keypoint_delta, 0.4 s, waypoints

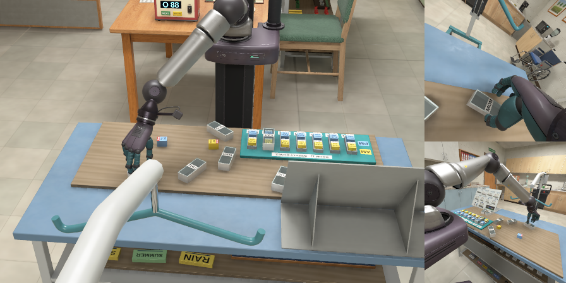R -222 974 1335, 0 100 0, -48 0 -88, 51, tips 15 14 124, 24 80 125, 6 80 125, -10 41 66, -22 39 60. Base. Camera 1037, 0 55 83, 100 0 0

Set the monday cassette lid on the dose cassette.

R502519499494500489506500511t500507500i500493500m500493500r500500499l500500500 B500501500
